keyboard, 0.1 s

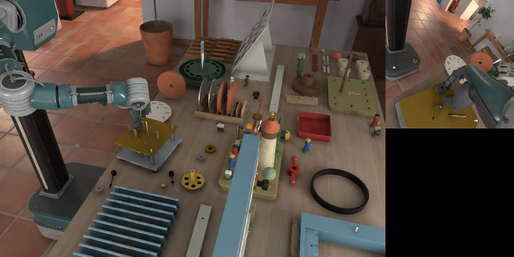R -210 721 946, 0 100 1, -20 -1 98, 21, tips 15 28 125, 24 63 125, 6 64 125, -10 40 66, -21 39 60. Base. Camera 1622, -1 62 79, 100 2 0

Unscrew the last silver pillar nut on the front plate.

> a12 r1 s7 x3
